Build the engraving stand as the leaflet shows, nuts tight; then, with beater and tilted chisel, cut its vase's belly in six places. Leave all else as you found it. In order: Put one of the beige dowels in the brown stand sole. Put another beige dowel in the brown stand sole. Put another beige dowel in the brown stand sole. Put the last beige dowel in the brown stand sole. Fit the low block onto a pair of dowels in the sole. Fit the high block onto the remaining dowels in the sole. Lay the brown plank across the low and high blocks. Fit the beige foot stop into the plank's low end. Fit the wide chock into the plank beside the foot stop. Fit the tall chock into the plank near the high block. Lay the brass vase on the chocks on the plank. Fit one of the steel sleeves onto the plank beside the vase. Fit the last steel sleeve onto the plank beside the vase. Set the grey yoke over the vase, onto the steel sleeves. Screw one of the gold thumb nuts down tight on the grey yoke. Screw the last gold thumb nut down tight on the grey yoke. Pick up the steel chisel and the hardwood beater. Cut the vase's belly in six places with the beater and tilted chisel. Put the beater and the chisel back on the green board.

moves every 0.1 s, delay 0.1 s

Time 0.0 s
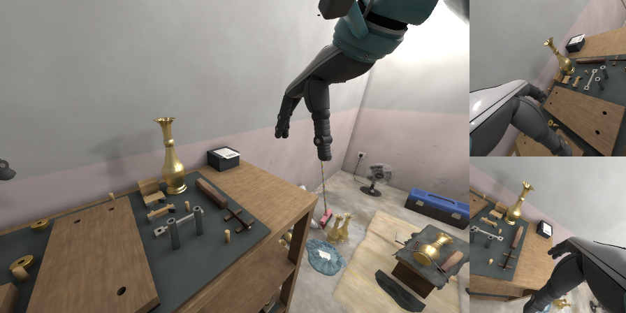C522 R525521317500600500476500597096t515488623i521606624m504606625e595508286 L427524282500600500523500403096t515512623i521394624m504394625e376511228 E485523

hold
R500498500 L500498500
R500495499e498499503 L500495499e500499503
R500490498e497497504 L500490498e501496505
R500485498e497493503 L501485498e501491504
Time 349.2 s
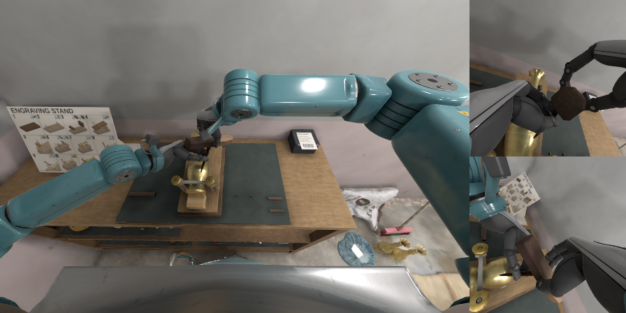C551 R481586336495600500440497580029t515525624i523568625m507569625e571540307 L473602331589545501517468407004t516464625i523444626m507445625e377579262 E500552

R520469515500500503500 L503496500500500501500
R515491506499499505500e521499495 L506494498501500503500
R512504501499499507500t502533488e519507495 L508496498501499507500
R512506502500500507500 L510501500500498510500
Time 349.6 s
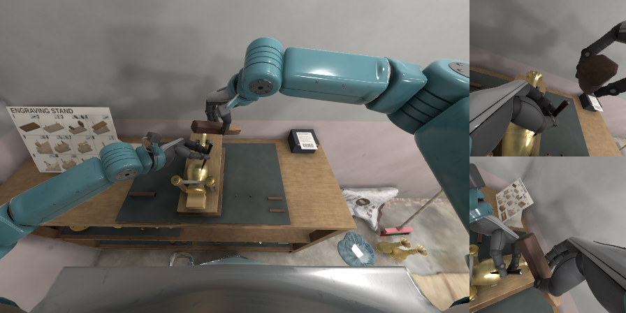C551 R487579340490600500440494579029t517525625i523568625m507568625e577537305 L474600330588548502518470406004t516464625i523444626m507445625e378580263 E500552

R511507501500500507500 L510504501500498512500
R511507501499500507500 L510504500500498513500
R511506501499500507500 L508503500500498510500
R511506501500500507500 L506503500500499507500
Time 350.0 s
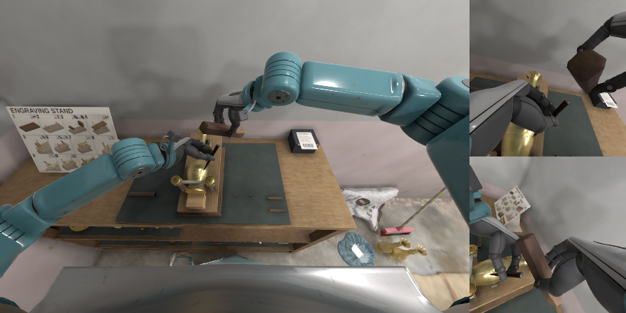C551 R492582340479598499441488580029t516525625i523568625m507568625e587543301 L478602330577563505527474407004t516464625i523444626m507445625e385584270 E500552

R511506500500499507500 L504502501500499505500
R511506501500499507500 L503501500500499504500
R507504501
hold
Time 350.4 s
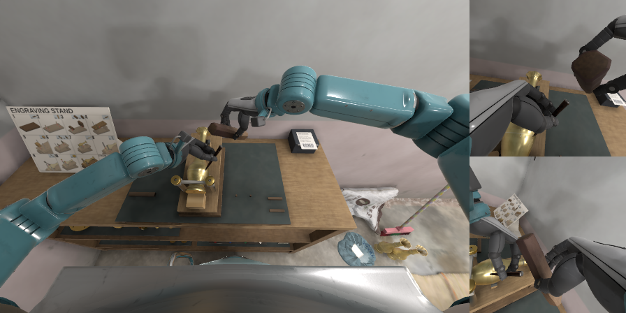C551 R496584341470595499441482579029t516525625i523568625m507568625e593547297 L479603331574567506529476407004t516464625i523444626m507445625e388585273 E500552

Rt501533488
hold
hold
hold
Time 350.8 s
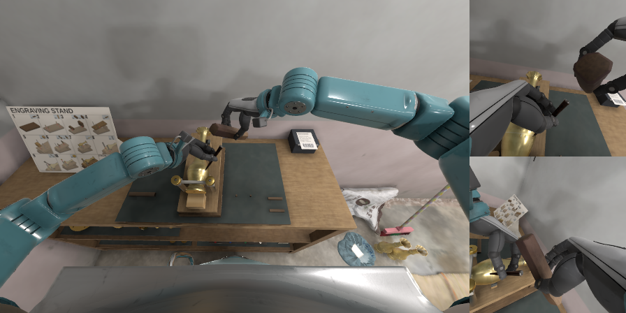C551 R496584341470595499441482579029t515525625i523568625m507569625e593547297 L479603331574567506529476407004t516464625i523444626m507445625e388585273 E500552

L500500500502501500500
R500499500500499501500 L499501501503502500500t503479491i498512495
R500499500500498501500 L499501501504503500500
R500499500500498501500 L498501501505504500500
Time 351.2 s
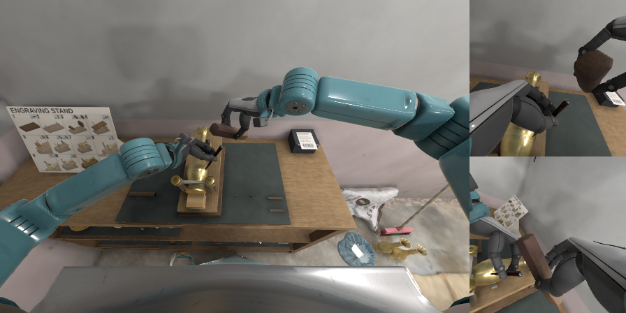C551 R496584341469595499440482578029t515525625i523568625m507569625e594547297 L479603331574567506527479406004t515463624i524444626m507445626e387585272 E500552

L498501501
L498502501502501499500
L498502500
R502497501 L498502500
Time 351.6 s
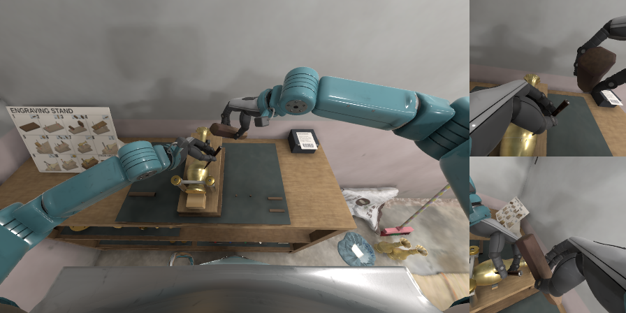C551 R495584341469595498440482578029t515525625i523568625m507569625e594547297 L478604331575566507524483405004t516463624i524443626m507444626e386584270 E500552

R513484508
R517478511 L499501501
R489515493
R456557472
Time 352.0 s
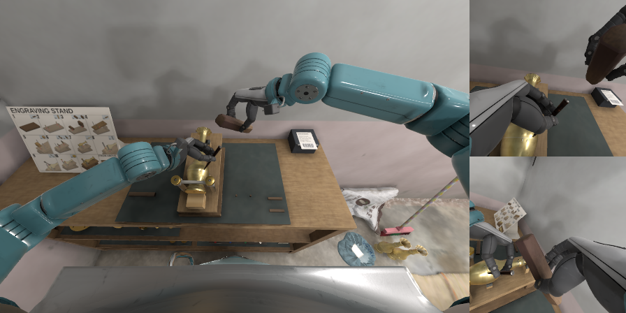C551 R499579343469595499440481578029t515525625i523568625m507569625e596544296 L478604332574566507524483405004t516463624i524443626m507445626e385584270 E500552

R458550474e472531509
R484515490e490508503
R513484505e510486498
R528468514e522477493 L503497501
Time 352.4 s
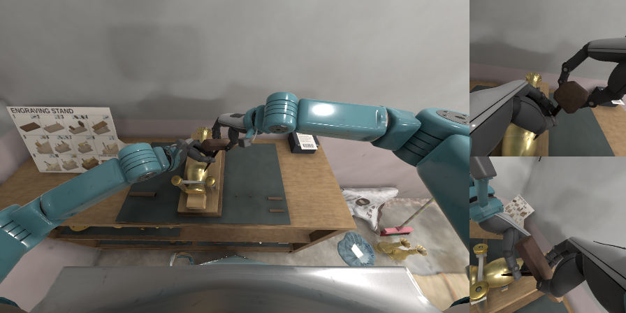C551 R490592337469595498440482578029t513525624i523568625m507569625e590551299 L478604331574566507525483405004t516463624i524443626m507445625e385584270 E500552

R524472511502500502500e521483491 L504496498501501501500
R512489497505500503500 L505495494502502501500
R505501488506501503500 L504498490504504502500
R504502487506501503500 L503502489505505503500
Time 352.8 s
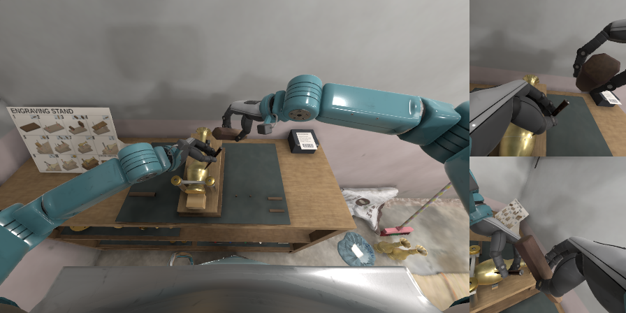C551 R496585338466594504441475577029t513525624i523568625m507569625e597549295 L480603329573567507522486403004t516463624i524444626m507444626e386585270 E500552

R504502488506500503500 L502503491505504503500
R503502489505500503500 L501502494503502502500
R502501493503500502500 Lt503480493m499507496
L500500499
